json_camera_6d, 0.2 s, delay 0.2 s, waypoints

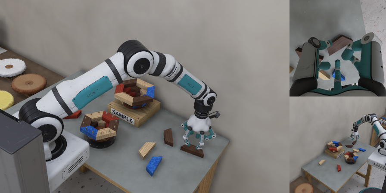R 228 200 1449, -8 81 58, -42 50 -76, 57, tips 0 -37 147, 26 -8 108, 21 30 147, -22 29 147, -25 -9 108. Base. Camera 1048, 8 -81 -58
{"arm": {"position": [0.228, 0.200, 1.449], "rotation": [0.904, 0.301, -0.305, -0.422, 0.497, -0.758], "gripper": 0.057, "thumb": [0.000, -0.037, 0.147], "index": [0.026, -0.008, 0.108], "middle": [0.021, 0.030, 0.147], "ring": [-0.022, 0.029, 0.147], "little": [-0.025, -0.009, 0.108]}, "base": [0.000, 0.000, 0.000]}

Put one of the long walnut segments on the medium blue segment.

{"arm": {"position": [0.226, 0.216, 1.460], "rotation": [0.903, 0.302, -0.304, -0.421, 0.497, -0.759], "gripper": 0.057, "thumb": [0.000, -0.037, 0.147], "index": [0.026, -0.008, 0.109], "middle": [0.022, 0.030, 0.148], "ring": [-0.022, 0.029, 0.147], "little": [-0.026, -0.009, 0.109]}, "base": [0.000, 0.000, 0.000]}
